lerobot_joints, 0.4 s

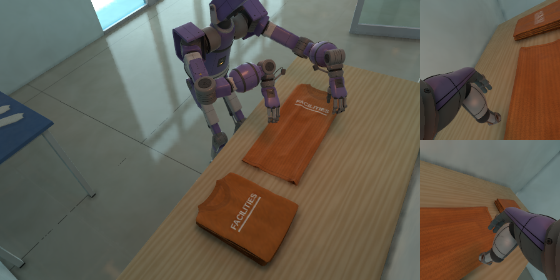R joints 110 26 -85 110 -132 106 -75, 522 -59 164, 0 -1 -100, 88 -47 1, 60, tips 15 9 124, 21 85 125, 4 85 125, -13 85 122. L joints 87 31 -38 77 55 -77 -2, 657 182 165, 0 0 -100, -88 47 0, 60, tips 15 -9 124, 21 -84 125, 4 -84 125, -13 -85 121. Torso joints 414. Base. Camera 1236 -795 1134, -59 32 -74, 57 82 -10
{"right_j1.pos": 110.3, "right_j2.pos": 26.2, "right_j3.pos": -85.2, "right_j4.pos": 109.9, "right_j5.pos": -131.5, "right_j6.pos": 105.8, "right_j7.pos": -75.3, "right_grip.pos": 63, "right_thumb_x.pos": 15.3, "right_thumb_y.pos": 9.2, "right_thumb_z.pos": 124.5, "right_index_x.pos": 21.2, "right_index_y.pos": 84.6, "right_index_z.pos": 125.3, "right_middle_x.pos": 3.9, "right_middle_y.pos": 84.7, "right_middle_z.pos": 125.0, "right_ring_x.pos": -12.8, "right_ring_y.pos": 85.0, "right_ring_z.pos": 121.8, "left_j1.pos": 87.1, "left_j2.pos": 31.1, "left_j3.pos": -37.6, "left_j4.pos": 76.9, "left_j5.pos": 55.1, "left_j6.pos": -77.4, "left_j7.pos": -2.3, "left_grip.pos": 63, "left_thumb_x.pos": 15.0, "left_thumb_y.pos": -9.2, "left_thumb_z.pos": 124.0, "left_index_x.pos": 21.1, "left_index_y.pos": -84.3, "left_index_z.pos": 125.3, "left_middle_x.pos": 3.8, "left_middle_y.pos": -84.3, "left_middle_z.pos": 125.2, "left_ring_x.pos": -12.6, "left_ring_y.pos": -84.9, "left_ring_z.pos": 121.2, "t1.pos": 414.2, "forward.pos": 0.0, "left.pos": 0.0, "turn_left.pos": 0.0}

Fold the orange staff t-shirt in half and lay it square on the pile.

{"right_j1.pos": 113.4, "right_j2.pos": 17.5, "right_j3.pos": -92.1, "right_j4.pos": 107.1, "right_j5.pos": -126.0, "right_j6.pos": 108.5, "right_j7.pos": -59.5, "right_grip.pos": 63, "right_thumb_x.pos": 15.3, "right_thumb_y.pos": 9.3, "right_thumb_z.pos": 124.5, "right_index_x.pos": 21.4, "right_index_y.pos": 84.8, "right_index_z.pos": 125.0, "right_middle_x.pos": 4.0, "right_middle_y.pos": 85.3, "right_middle_z.pos": 124.7, "right_ring_x.pos": -12.8, "right_ring_y.pos": 85.3, "right_ring_z.pos": 121.1, "left_j1.pos": 86.4, "left_j2.pos": 29.2, "left_j3.pos": -38.4, "left_j4.pos": 74.3, "left_j5.pos": 58.1, "left_j6.pos": -75.6, "left_j7.pos": -9.9, "left_grip.pos": 63, "left_thumb_x.pos": 15.1, "left_thumb_y.pos": -8.9, "left_thumb_z.pos": 123.9, "left_index_x.pos": 21.2, "left_index_y.pos": -85.1, "left_index_z.pos": 124.9, "left_middle_x.pos": 3.7, "left_middle_y.pos": -84.8, "left_middle_z.pos": 125.4, "left_ring_x.pos": -12.6, "left_ring_y.pos": -84.9, "left_ring_z.pos": 121.2, "t1.pos": 415.2, "forward.pos": 0.1, "left.pos": -0.1, "turn_left.pos": 0.0}
